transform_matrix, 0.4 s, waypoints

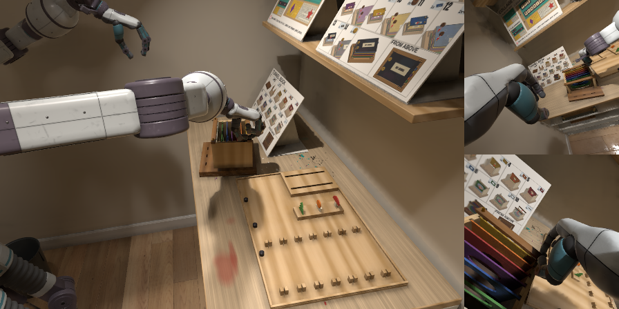R 892 41 156, 9 -6 -99, 95 -29 10, 0, tips 25 42 132, 28 70 135, 9 56 79. L 588 393 463, 11 -1 -99, -99 11 -11, 30, tips 21 -33 153, 30 -83 155, 6 -83 155. Base. Camera 408 -855 746, 34 77 -54, 90 -44 -5
right matrix: 0.293 0.952 0.090 0.892 0.956 -0.289 -0.058 0.041 -0.029 0.103 -0.994 0.156; gripper: 0.000; thumb: 0.025 0.042 0.132; index: 0.028 0.070 0.135; middle: 0.009 0.056 0.079
left matrix: -0.114 -0.987 0.110 0.588 -0.993 0.114 -0.009 0.393 -0.004 -0.110 -0.994 0.463; gripper: 0.030; thumb: 0.021 -0.033 0.153; index: 0.030 -0.083 0.155; middle: 0.006 -0.083 0.155
base: 0.000 0.000 0.000

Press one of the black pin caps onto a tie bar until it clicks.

right matrix: 0.293 0.952 0.089 0.891 0.956 -0.288 -0.059 0.041 -0.031 0.102 -0.994 0.156; thumb: 0.027 0.051 0.129; index: 0.029 0.061 0.131; middle: 0.009 0.055 0.079
left matrix: -0.113 -0.986 0.120 0.587 -0.994 0.113 -0.004 0.393 -0.009 -0.119 -0.993 0.463
base: 0.001 0.000 -0.001
